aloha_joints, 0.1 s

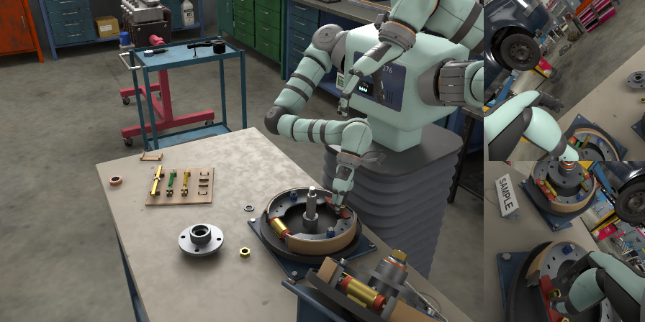R joints 56 5 -74 109 56 -120 117, 311 127 89, 0 0 -100, 92 38 0, 14, tips 10 19 105, 13 56 105, 5 36 62. L joints 100 87 -55 110 127 -110 83, 445 279 479, 0 1 -100, -100 0 0, 81, tips 13 10 103, 18 -89 104, 3 -90 105. Torso joints 317. Base. Camera 1031 804 814, -45 -73 -51, -84 54 -3
[1.747, 1.518, -0.968, 1.913, 2.223, -1.916, 1.452, 1.00, 0.013, 0.010, 0.103, 0.018, -0.089, 0.104, 0.003, -0.090, 0.105, 0.971, 0.095, -1.299, 1.901, 0.986, -2.090, 2.034, 0.18, 0.010, 0.019, 0.105, 0.013, 0.056, 0.105, 0.005, 0.036, 0.062, 0.317, 0.000, 0.000, 0.000]

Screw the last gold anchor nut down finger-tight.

[1.748, 1.518, -0.968, 1.914, 2.223, -1.916, 1.454, 1.00, 0.013, 0.010, 0.103, 0.018, -0.089, 0.104, 0.003, -0.090, 0.105, 0.947, 0.068, -1.315, 1.920, 0.987, -2.145, 2.078, 0.14, 0.013, 0.023, 0.104, 0.013, 0.055, 0.105, 0.005, 0.036, 0.062, 0.317, 0.000, 0.000, 0.000]
